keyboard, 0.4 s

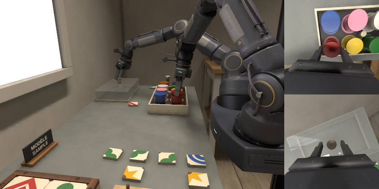R -157 251 1247, -39 90 19, 44 0 90, 59. L 165 262 904, -15 99 5, 32 0 95, 59. Base. Camera 366, -1 29 96, 100 3 0

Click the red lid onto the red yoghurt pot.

R> a1 f20 x33 L> a4 f7 w1 k2 l5 x4
